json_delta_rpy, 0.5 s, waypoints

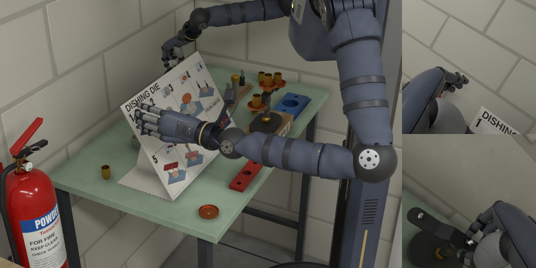R 443 -491 133, 0 -2 -100, 86 -52 1, 10, tips 15 30 124, 15 63 125, 7 45 63, -10 43 56, -22 42 51. L 477 133 303, 36 -91 -18, -90 -29 -32, 96, tips 15 12 123, 21 -106 124, 4 -106 125, -13 -107 122, -28 -104 102. Base. Camera 447 1399 989, -4 -86 -51, -100 6 -2

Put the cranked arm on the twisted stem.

{"right": {"position": {"x": 0.0, "y": 0.0, "z": -12.0}, "rotation": {"roll": 0.8, "pitch": 0.0, "yaw": -0.1}, "grip": 0.00, "thumb": {"thumb_x": 2.0, "thumb_y": 21.1, "thumb_z": -7.0}, "index": {"index_x": 3.3, "index_y": -20.8, "index_z": -7.9}, "middle": {"middle_x": -0.1, "middle_y": -1.2, "middle_z": 0.6}, "ring": {"ring_x": -0.1, "ring_y": 0.2, "ring_z": -0.1}, "little": {"little_x": 1.2, "little_y": -1.6, "little_z": 1.7}}, "left": {"position": {"x": 0.5, "y": -0.7, "z": 0.1}}}
